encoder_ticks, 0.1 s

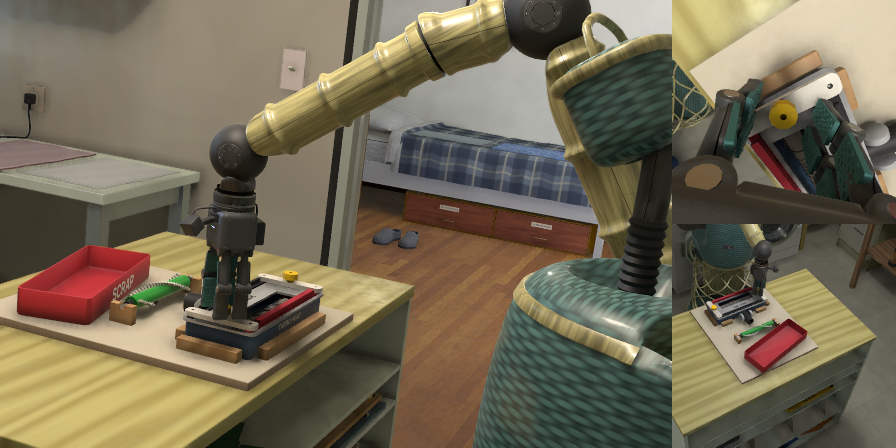R joints 155 -11 29 99 -3 -54 142, 659 120 95, 0 0 -100, 94 -33 0, 52. Torso joints 439. Camera -547 1063 575, 70 -68 -22, -67 -73 11
3816,1921,2380,3170,2009,1430,3668,52,439

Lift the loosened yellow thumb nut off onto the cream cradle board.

3816,1921,2380,3170,2009,1430,3668,12,439
